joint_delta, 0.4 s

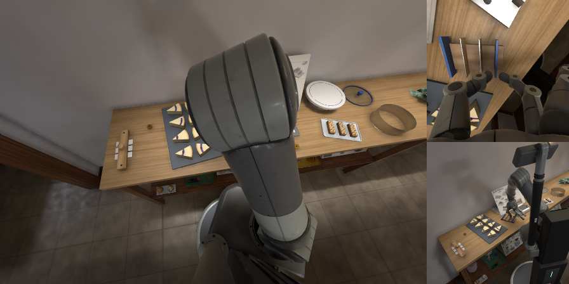R joints -80 28 -62 128 17 54 109, 415 165 88, -4 -6 -100, -59 -80 8, 12, tips 0 -24 175, 30 123 159, 0 12 176, -30 124 158. Torso joints 785. Base. Camera 1 179 755, 44 16 -88, 34 -94 0

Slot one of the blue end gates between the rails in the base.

R541536550507562458477499t500503500i500502498m500501501r500501500 B500500500
